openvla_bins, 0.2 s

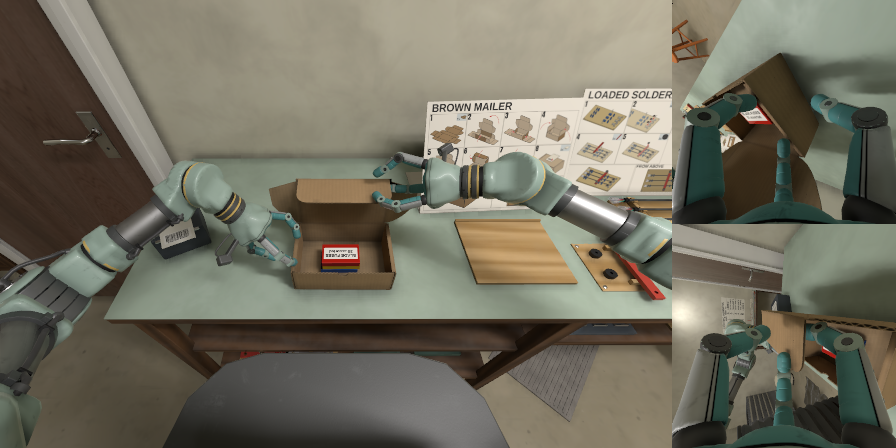R 93 -77 582, -88 -2 48, 19 90 40, 35, tips 0 -26 146, 24 12 147, -20 12 146. L -115 60 657, 57 55 61, -82 36 44, 70, tips 0 43 147, 37 -22 147, -37 -22 146. Base. Head 0 49. Camera 1461, 0 -66 -75

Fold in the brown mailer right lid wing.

128 129 129 131 129 127 60 128 128 128 127 129 128 127 128 128 128 128 128 128 128 128 121 128 128 128 128 128 128 128 128 128 128 128 128 128 128
